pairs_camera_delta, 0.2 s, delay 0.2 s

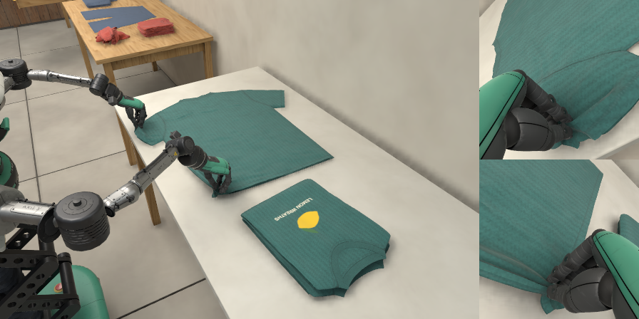R -70 82 1164, 3 80 60, 88 -30 36, 0, tips 14 40 125, 21 53 126, 3 51 125, -12 47 122, -28 49 109. L -404 -139 1476, 2 80 60, -88 30 -37, 0, tips 15 -40 126, 22 -53 126, 3 -50 125, -12 -47 122, -27 -49 110. Base. Camera 793, -4 -80 -60

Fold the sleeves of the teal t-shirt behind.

R: position x=-21 y=-2 z=-16 rotation rx=-0.1 ry=+0.0 rz=+0.1 grip=+1 thumb thumb_x=+5 thumb_y=+38 thumb_z=-20 index index_x=-2 index_y=-23 index_z=-11 middle middle_x=+2 middle_y=-10 middle_z=-5 little little_x=+0 little_y=+1 little_z=+0 | L: position x=-21 y=-4 z=-18 rotation rx=-0.1 ry=-0.1 rz=+0.1 thumb thumb_x=+5 thumb_y=-39 thumb_z=-21 index index_x=-4 index_y=+23 index_z=-10 middle middle_x=+2 middle_y=+9 middle_z=-5 ring ring_x=+0 ring_y=+0 ring_z=+0 little little_x=+0 little_y=+0 little_z=+0 | base forward=+0 left=+0 turn_left=+0.0
